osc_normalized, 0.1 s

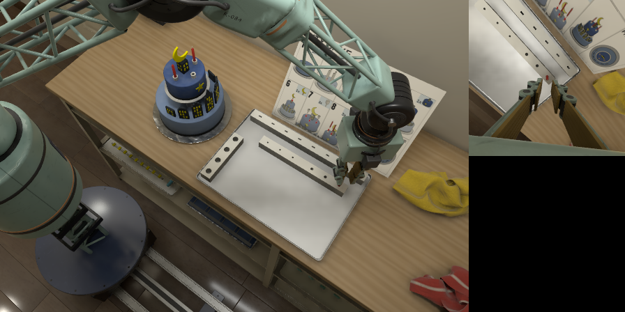R 534 -801 118, 0 0 -100, 63 -77 0, 24. Base. Camera 18 -824 1044, 37 30 -88, 58 -81 -3

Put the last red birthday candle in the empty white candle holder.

[-0.001, -0.004, -0.053, 0.000, 0.000, 0.000, 0.73, 0.000, 0.000, 0.000]
